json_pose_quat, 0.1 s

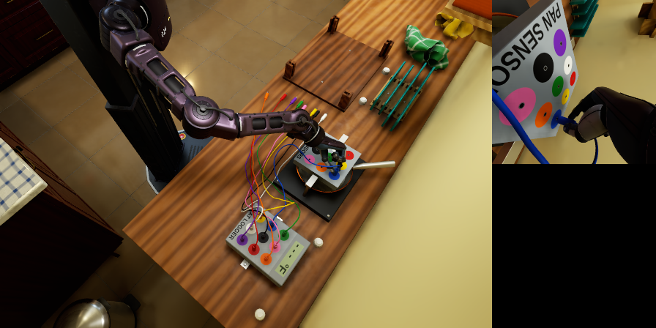R 688 -351 163, 33 -70 -63, 88 47 -6, 0, tips 14 30 104, 14 49 105, 6 38 53, -8 36 47, -18 35 43. Base. Camera 476 -764 942, -7 46 -89, 99 12 -2
{"arm": {"position": [0.688, -0.351, 0.163], "rotation": [0.353, 0.452, 0.783, -0.242], "gripper": 0.000, "thumb": [0.014, 0.030, 0.104], "index": [0.014, 0.049, 0.105], "middle": [0.006, 0.038, 0.053], "ring": [-0.008, 0.036, 0.047], "little": [-0.018, 0.035, 0.043]}, "base": [0.000, 0.000, 0.000]}

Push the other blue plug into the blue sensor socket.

{"arm": {"position": [0.688, -0.351, 0.165], "rotation": [0.350, 0.452, 0.784, -0.243], "thumb": [0.017, 0.046, 0.098], "index": [0.016, 0.033, 0.098], "ring": [-0.008, 0.036, 0.048], "little": [-0.018, 0.035, 0.044]}}
